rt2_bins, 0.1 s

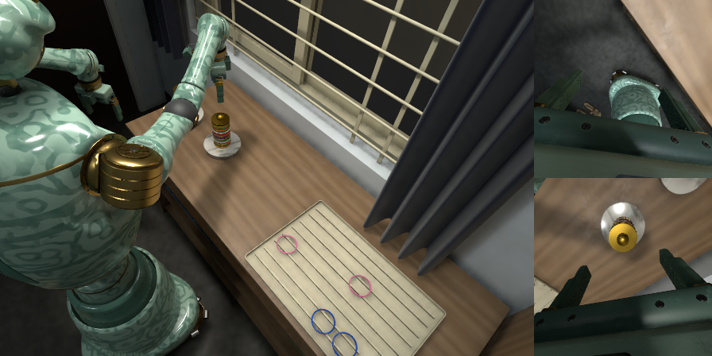R 609 -92 284, 0 0 -100, 78 62 0, 100. L 423 280 165, 1 0 -100, 17 -98 0, 110. Base. Camera -182 -610 980, 58 23 -78, 42 -90 5

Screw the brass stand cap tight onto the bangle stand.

1 128 128 128 128 128 128 24 128 128 128 128 128 128 0 128 128 128
